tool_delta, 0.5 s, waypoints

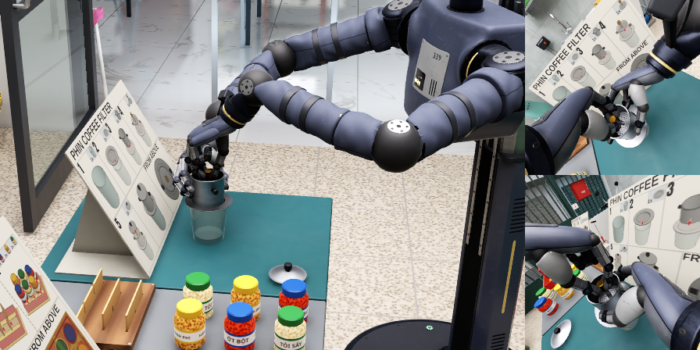R -98 811 1654, 37 48 -80, -91 0 -41, 60, tips 15 10 124, 23 84 126, 7 84 125, -10 43 56, -22 42 51. L -95 773 1651, 2 100 -3, 98 -2 -22, 6, tips 16 -37 124, 23 -57 125, 5 -58 126, -9 -40 59, -21 -40 54. Base. Camera 929, 1 43 90, 100 -2 0

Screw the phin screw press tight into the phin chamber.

R500500500500500500485t503536492i498482498m500481496r500500500l501499501 L498499500501500604494t498486495i499507497m500509496r499498497l500499497 B500500500
